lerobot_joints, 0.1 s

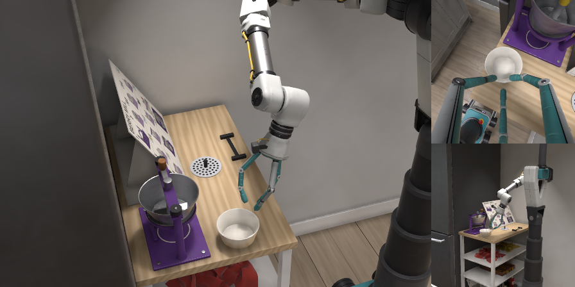R joints 88 45 -118 118 -133 52 8, 471 -106 93, 40 17 -90, -7 -97 -22, 34, tips 0 -23 199, 20 12 200, -20 12 200. Torso joints 526. Base. Camera 857 849 1109, -23 -75 -62, -95 32 -4
{"j1.pos": 88.3, "j2.pos": 45.3, "j3.pos": -118.5, "j4.pos": 118.4, "j5.pos": -133.1, "j6.pos": 52.0, "j7.pos": 8.2, "grip.pos": 19, "thumb_x.pos": 0.0, "thumb_y.pos": -23.2, "thumb_z.pos": 199.2, "index_x.pos": 20.1, "index_y.pos": 11.9, "index_z.pos": 199.5, "middle_x.pos": -19.9, "middle_y.pos": 11.9, "middle_z.pos": 199.7, "t1.pos": 526.4, "forward.pos": 0.0, "left.pos": 0.0, "turn_left.pos": 0.0}

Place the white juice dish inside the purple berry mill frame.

{"j1.pos": 87.7, "j2.pos": 44.9, "j3.pos": -118.7, "j4.pos": 117.5, "j5.pos": -133.6, "j6.pos": 51.5, "j7.pos": 8.2, "grip.pos": 19, "thumb_x.pos": 0.0, "thumb_y.pos": -23.1, "thumb_z.pos": 199.2, "index_x.pos": 20.3, "index_y.pos": 12.3, "index_z.pos": 199.4, "middle_x.pos": -19.9, "middle_y.pos": 11.8, "middle_z.pos": 199.8, "t1.pos": 526.3, "forward.pos": 0.0, "left.pos": 0.0, "turn_left.pos": 0.0}
